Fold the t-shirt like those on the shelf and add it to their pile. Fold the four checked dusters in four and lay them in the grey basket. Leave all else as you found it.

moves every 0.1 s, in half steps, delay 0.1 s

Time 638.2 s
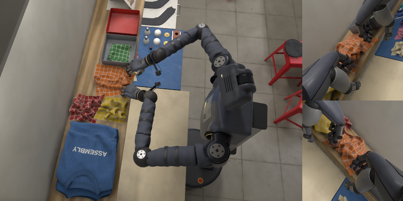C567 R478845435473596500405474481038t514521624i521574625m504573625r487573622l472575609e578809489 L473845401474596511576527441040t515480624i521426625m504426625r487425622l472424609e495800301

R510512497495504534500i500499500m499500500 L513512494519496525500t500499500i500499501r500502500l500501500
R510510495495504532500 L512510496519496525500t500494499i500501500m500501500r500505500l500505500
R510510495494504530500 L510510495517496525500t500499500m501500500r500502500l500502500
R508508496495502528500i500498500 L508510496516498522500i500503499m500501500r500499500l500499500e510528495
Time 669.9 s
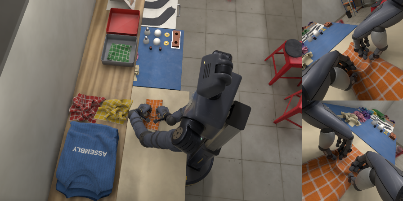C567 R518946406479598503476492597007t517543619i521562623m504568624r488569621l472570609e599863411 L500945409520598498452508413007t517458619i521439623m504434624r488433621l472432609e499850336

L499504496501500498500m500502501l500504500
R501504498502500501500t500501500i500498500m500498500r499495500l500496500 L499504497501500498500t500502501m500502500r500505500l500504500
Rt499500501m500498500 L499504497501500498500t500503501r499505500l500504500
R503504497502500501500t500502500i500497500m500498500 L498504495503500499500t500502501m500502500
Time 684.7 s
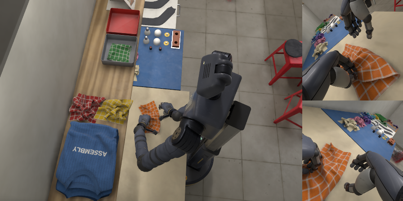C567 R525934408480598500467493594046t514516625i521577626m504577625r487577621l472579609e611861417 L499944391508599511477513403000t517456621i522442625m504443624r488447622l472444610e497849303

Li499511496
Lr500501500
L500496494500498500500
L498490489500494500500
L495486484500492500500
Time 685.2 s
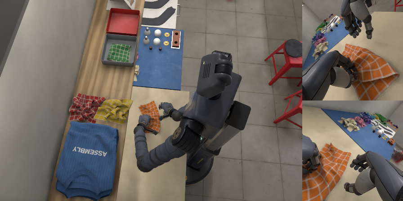C567 R525934408480598500467493594046t514516625i521577626m504577625r487577621l472579609e611861417 L499943390508599511478512403000t517456621i522442625m503444624r488448622l472445610e497849302

L494486481500492500500
L494488479500492500500
L494488479500492500500
L494492479500492500500
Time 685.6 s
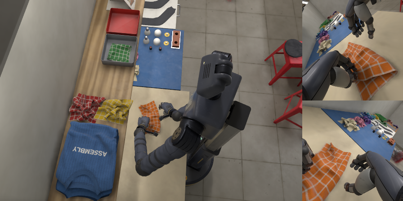C567 R525934408480598500467493594046t514516625i521577626m504577625r487577621l472579609e611861417 L497940386507599511484512402000t517456621i522442625m503444624r488448621l472445610e495846297

L494494479500490500500
L493496477500488500500
L493496477500490500500e497488478
L493496477500490500500
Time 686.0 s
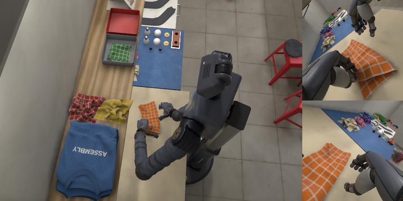C567 R525934408480598500467493594046t514516625i521577626m504577625r487577621l472579609e611861417 L496939381506599512492512401000t517456621i522442625m503444624r488448621l472445610e495844291

L494496479500490500500
L496498482500492500500
L496498488500494500500
L499500491
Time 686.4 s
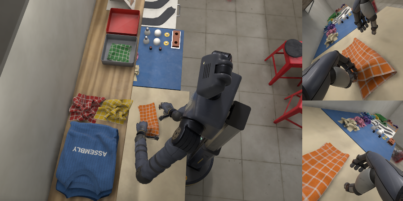C567 R525934408480598500467493594046t514516625i521577626m504577625r487577621l472579609e611861417 L494938377505599512498513401000t517456621i522442625m503444624r488448621l472445610e496843287

hold
hold
hold
hold
L501508498500496500500
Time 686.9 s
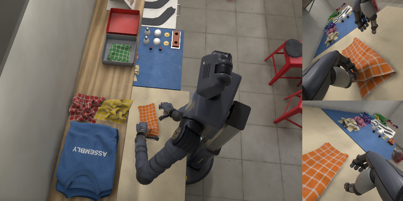C567 R525934408480598500467493594046t514516625i521577626m504577625r487577621l472579609e611861417 L494938376505599512499512401000t517456621i522442625m503444624r488448621l472445610e497843286

L501518496500494500500
L502524494498494499500
L502524494497494501500
L503520492497494501500
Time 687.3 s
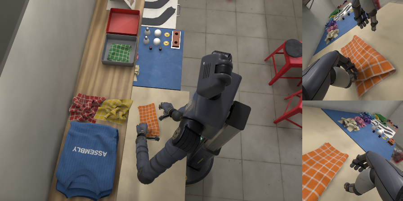C567 R525934408480598500467493594046t514516625i521577626m504577625r487577621l472579609e611861417 L495942375505599512503511401000t517456621i522442625m503444624r488448621l472445610e498844287

L503514492498494499500t500488495
L501508492t499496498i499505498m501499500r499495501l500496500
L500504494t498510502i499494500m501491501r500491500l500488500
L500500494497500501500t498521503i500487500m500485501r500481500l500487500
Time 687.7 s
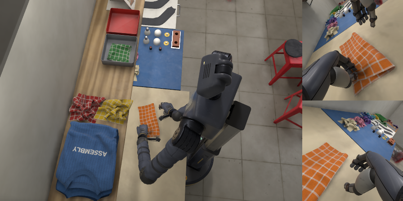C567 R525934408480598500467493594046t514516625i521577626m504577625r487577621l472579609e611861417 L495945373505599511507510401000t517456621i521442625m504443625r487446622l472443610e501846286

L501500492t498523503i500485501m500486501r500485500l500486500
L501500492498500499500t499515501i500490500m500492500l501491500
L499498491498500499500t500506500i500497500r500496500l501494500
L500498494
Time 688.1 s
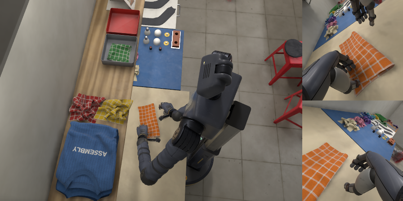C567 R525934408480598500467493594046t514516625i521577626m504577625r487577621l472579609e611861417 L495944372505599509507509401034t515477624i521428625m504429625r487429622l472428610e502846285

Rt501496500i500504500m500504500r500504500l500504500 L502500494498500499500
R499500497t501495500i500506500m500505500r500506500l500506500 L501500496
R498502495499498502500i500505500r500505500l500505500 L499498497498500499500t500503500i500496500m500496500r500496500l500496500
R496504494 L498490499498502499500
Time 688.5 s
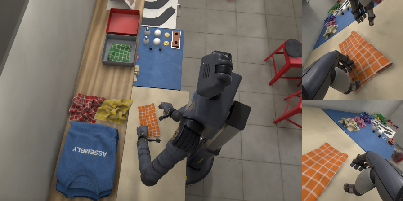C567 R524934407480598500467493594053t515513625i521581626m504581625r487581621l472584609e611861416 L495944370505600508507508401035t515478624i521429625m504428625r487428622l473426610e502846284

R494504494500498500500 L498482499497504497500i500497500
R492504491500496500500 L498478499498506495500
R494504492 L497478503499506496500t500505500i500496500m500496500r500496500l500496499
R494504492500498500500 L496486511499504496500t500508500i500493500m500493500r500493500l500493499
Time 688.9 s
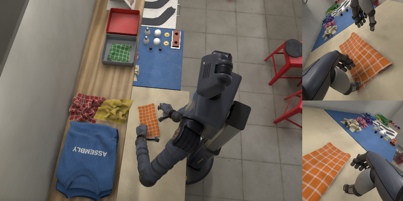C567 R523935406480598500465493593056t515512625i521582626m504582625r487583621l472585609e610862416 L495940370508600506503506400041t515481624i521425625m504425625r487424622l473422610e500844283

R492504491499496502500 L495496520499506496500
R491504490 L495500526500506494500
R491506490498496499500 L493500532500506494500
R491506489498496499500 L495500534500508494500
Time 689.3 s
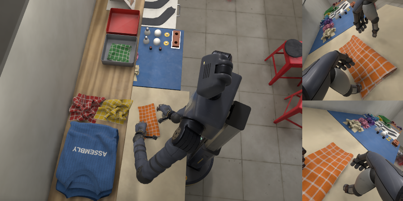C567 R521936403479598499463493593056t515512625i521582626m504582625r487583621l472585609e609862415 L494939375512599506500506400056t515488624i521418625m504418625r487417622l473416609e497843287

R489504488499496502500 L494500536500510494500
R487504489499496502500 L492500537499510496500
R483506488499496502500 L493500538500510494500
R479508487499496502500 L493498538500510494500
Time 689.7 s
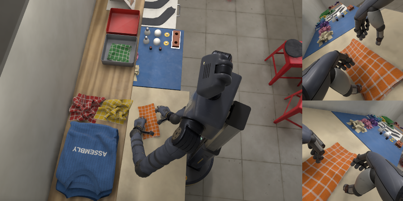C567 R519937401478598497460494591056t515512625i521582626m504582625r487583621l472585609e606862414 L493940383516599504492506400056t515489624i521418625m504418625r487417622l473416609e494845295

R473508487499494502500 L494500536500508494500
R473508487498494499500 L493500533499506496500
R475508487498496499500 L494500530499506496500
R479504488499496502500 L497500522499506496500
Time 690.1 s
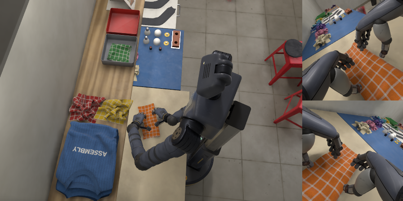C567 R513939398478597496457494590056t515512625i521582626m504582625r487583621l472585609e602863413 L491939391521598503487506401056t515489624i521418625m504418625r487417622l473416609e494847304

R484504490 L499500516499506497500
Re488502504
R498500499 L499500502500500500500
hold
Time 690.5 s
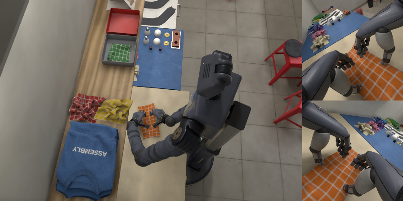C567 R510940396477597495455494589056t515512625i521582626m504582625r487583621l472585609e598864412 L491939393523597502483506402056t515489624i521418625m504418625r487417622l473416609e493848309

hold
R502504501500498500500 L500504500500498500500
R501510503500496500500 L503510499500496500500
R501514503500494500500 L503514499500494500500
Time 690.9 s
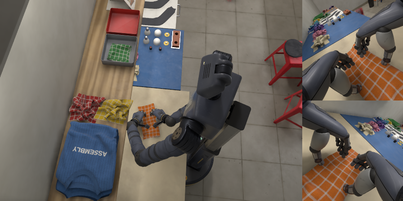C567 R510940396477597495454494589056t515512625i521582626m504582625r487583621l472585609e598864413 L491940393523597502485506401056t515489624i521418625m504418625r487417622l473416609e494848309

R501514503500494500500 L503514499500494500500
R499514502 L504514499
R499512502497496501500 L503514499500498500500
R500510500 L501512498
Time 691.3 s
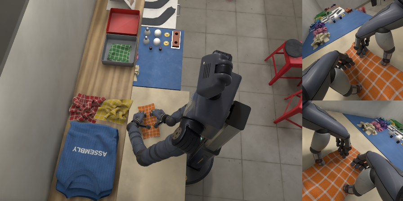C567 R510943397477597494451494587056t515512625i521582626m504582625r487583621l472585609e597864414 L492943393523597503488506401056t515489624i521418625m504418625r487417622l473416609e496850310

R500510500500500500500 L500508500
R500508500 L500508500
R500508500 L500508500
R500508500 L500508500
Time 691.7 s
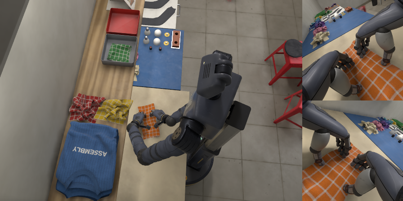C567 R510945397477597493451494587056t515511625i521582626m504582625r487583621l472585609e596864414 L492945393523597503489506401056t515489624i521418625m504418625r487417622l473416609e497851311

L501510498
Rt500499500 L501510498t499499501
Rt500502500r500497500l500497500 L501510498501500498500t499497501i500501500r500503500l500503500e499500502
R500508500t500501500i500498500m500498500r500498500l500498500 L501510496t499492500i500503500m500501500r500506500l500506500
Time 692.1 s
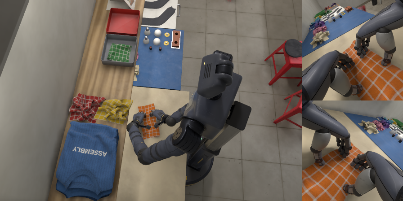C567 R510945397477597493451495587055t515512624i521582626m504582625r487583621l472585609e596864414 L492945394523597503489505401058t516490624i521418625m504418625r488418622l473416609e497851312

R501508498t500506500m500499500r500494500l500494500 L503510492t500484499i500507500m500503500
R503508497t501515498i500493499m500496499 Lt501473496i499512499m500506499
R503508497t502526495i500487498m500494499 L503510492t502464491i499518497m500510498r500504500l500502500
R501508498t503534491i500482497m500490498r500496500l500497500 L503508492t501475493m500511498r500507500l500505500
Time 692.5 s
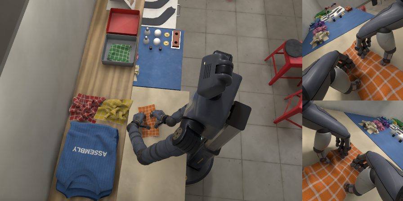C567 R510945396477597493451495587044t515520624i521578625m504580625r488578621l472579609e596864414 L492945393523597503489506401033t517472623i521427625m504422625r488422621l473422609e496850312

R501506496502500501500t502524493i500486498m500490499r500494500l500495500 L503508491t500489496r500508500l500506500
R504506495t500508498i500493499m500491499r500492501l500492500 L501508490t499505502i500499500m500503500r499506500l500504501
R504506495t499496502i500499500m500495500r500492501l500493500 L501508490t498517506i501493502m500498501r499502500l500500501
R504506495t499490505i500502501m500499501r500495500l500497500 L501508490501500498500t498524507i501489503m500496502r499499500l500497500
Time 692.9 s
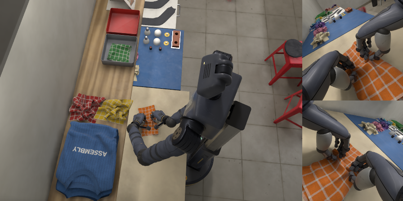C567 R510945396476597495451493587005t517546617i521563623m504569623r488573621l472573609e596864413 L492945392523597504488507401009t517457619i520437623m504431623r488427621l473427609e497851311

R504506493500500500500t499484506i500506502m500502502r500499500l500501500 L501508490t498518505i501493502m500498502r500501501l500499500
Rt499481505i500508502m500504502r500501500l500504500 L501506490t499511502
R504506495t499487503i500505501m500501501r499500500l500502500 L499508489i500501500m500502501r500504501l500503500
R504506493500500500500t499491501m500501501r499499500 L499508489500500500500t499508501l500502500
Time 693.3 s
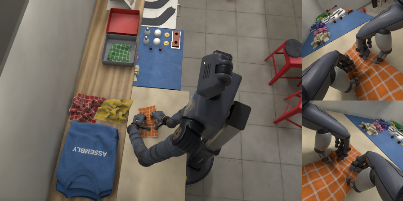C567 R510945395476597495450492586026t516529624i521569625m504570625r488572621l472573610e596864412 L492945392524597505489508401029t516473624i521429625m504428625r488427622l473425609e497851309

Rt499498501i500501501m500501501r499496500l500497500 Lt499503501i500503500m500503500r499505500l500503500
R504506495500500500500t499503500i500499500m500499500r500493500l500494500 L499508489t499495499i500503499m500502499r499506499l500505500
R504506493t500510498i500495499m500498499 L500508487501500498500t500485496i499508498m500504498l500505500
R504506493502500501500t501519494i500489497m500495498 L499508489503498499500t502475492i499513497m500507498r500505500l500504500
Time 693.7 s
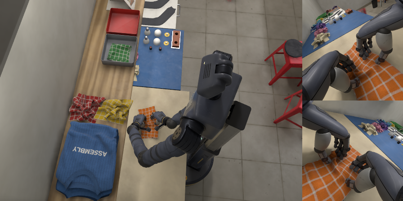C567 R511945394475597496450491586026t516529624i521570625m504570625r487569622l472569610e596864412 L492945391524597506488509401025t516471623i521432625m504432625r487431622l473430609e498851309

R504506495t502526490i499485496m500493498r500496499l501498500 L499508491t503473490i499514496m500507498r500504500l500503500
R504506495502502501500t502523490i499487496m500493498r500496499 L499506491500500500500t502480491i500512496m500507498r500504499l500503500
Ri500491497m500494499r500496499l500498500 L499506489500500500500t501487495i500510497m500506499r500504499l500504500
R504504495502500501500t502511495i500490497m500495499l500497500 L499506491503500499500t501490496i500509498l500504500
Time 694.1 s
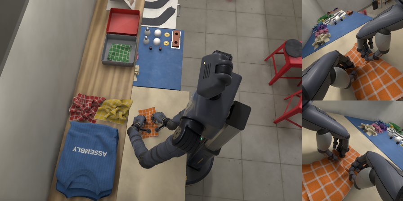C567 R511946393474597498451489586000t517548618i520561623m504563623r488566621l473567610e595864411 L493945390524597508489511401000t517453618i521440623m504438623r488434621l473434609e499851307

R506504496t502512495i500488497l500497500 L498506493t501489495i500511497m500505499l500504500
R506504496502500501500m500496499r500498500l500497500e495498502 L499504491503498499500t501489496m500505499l500504500
R504504495502500501500t501514494i499486496m501495499r500498500l500497500e490500505 L499504491t501487494i499513496m500506498
R504504495502500501500t502516492i499485495m501494499r500498500l500497500e490500505 L499504491t501483492i499515495m500507498r500502500l500502500
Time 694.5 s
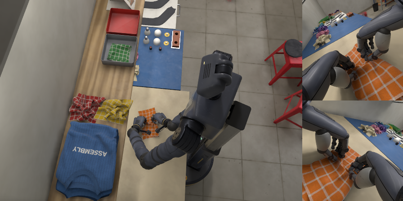C567 R511946392473596500451487586000t517549619i521561624m504560623r488564621l472563610e595864410 L493945389524596511489514402000t518453619i521440624m504440624r488436621l472439609e500852306

R504502493i499484494r500497500l500497500e492502506 L499504491500500500500t501482490i499516494m500508497l500502500
Rt502517491i499483494m500494499l500497500e491502508 Lr500502500
Rm500494498r500497499 Lt502481490i499517494r500502500
Rt502518491r500497499 Lm501508497r500502500l500501500
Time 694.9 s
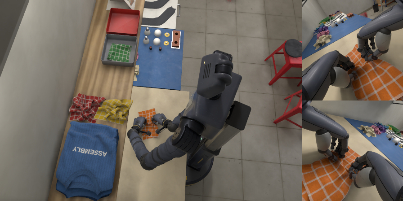C567 R511946391473596500451486586000t517549619i521561625m504558624r488562621l472559610e593864412 L493945388524596512489515402000t517453620i521440624m504441624r488438620l472441609e501852305

Rt502518490i500482493m500494497l500499500
Rt502519490i500481493l500499500 Lt502480489r500502500l500501500
Rm500493498 Li500518493m500508497l500501500
Rm500493498l500499500
Lt502479489r500502500
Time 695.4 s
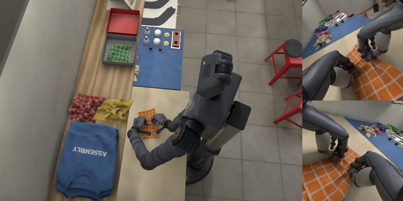C567 R511946391473596500451486586000t517550619i522561625m504558624r488559620l472558610e592864412 L493945388524596512489515402000t517453620i521440625m504442624r488440620l472443609e501852305

Rt502519489l500499500 Ll500501500
Ri497481492m501493497
Lm501508497r500502500
hold
R502498501 L498498495
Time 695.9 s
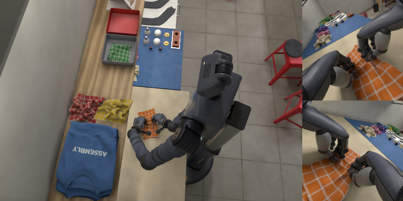C567 R511946391473596500451486586000t516550619i520561625m504557624r488559620l472557610e592864412 L493945388524596512489515402000t518453620i523440625m504442624r488441620l472444609e501852305

R502490501 L498492495500498500500t501478489m500508497r500502500
R502482501500498500500 L499484497l500501500
R502478501t502513494i500484495m500495498r500500501e508502513 L500476500500498500500i497519493m500508497
R502476501502498501500t501505498i501488496m500497499r500501501 L500474500t501478488i497520492r500501500
